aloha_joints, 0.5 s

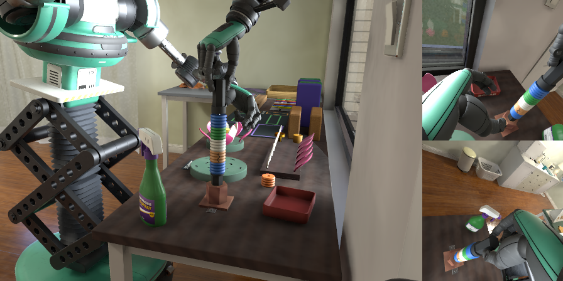R joints 126 10 -126 72 120 -108 173, 520 -124 279, 0 -1 -100, -56 -83 1, 11, tips 15 29 125, 15 66 126, 6 44 74, -10 41 66, -21 40 59. L joints 39 40 -50 113 38 -38 76, 516 -18 176, 0 -80 -60, -100 -1 1, 55, tips 15 -12 124, 23 -82 125, 6 -82 125, -10 -40 66, -21 -39 60. Torso joints 186. Base. Camera 800 -821 370, -38 88 -28, 92 40 2
[0.688, 0.705, -0.866, 1.972, 0.668, -0.658, 1.331, 0.58, 0.015, -0.012, 0.124, 0.023, -0.082, 0.125, 0.006, -0.082, 0.125, -0.010, -0.040, 0.066, -0.021, -0.039, 0.060, 2.207, 0.170, -2.198, 1.263, 2.089, -1.890, 3.017, 0.11, 0.015, 0.029, 0.125, 0.015, 0.066, 0.126, 0.006, 0.044, 0.074, -0.010, 0.041, 0.066, -0.021, 0.040, 0.059, 0.186, 0.000, 0.000, 0.000]

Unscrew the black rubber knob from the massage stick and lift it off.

[0.689, 0.706, -0.863, 1.979, 0.667, -0.664, 1.334, 0.58, 0.015, -0.012, 0.124, 0.023, -0.083, 0.125, 0.007, -0.082, 0.126, -0.010, -0.040, 0.067, -0.021, -0.039, 0.060, 2.329, 0.248, -2.201, 1.589, 1.805, -1.712, 2.603, 0.00, 0.021, 0.072, 0.103, 0.024, 0.024, 0.102, 0.006, 0.044, 0.069, -0.010, 0.041, 0.061, -0.021, 0.040, 0.056, 0.184, 0.000, 0.000, 0.000]
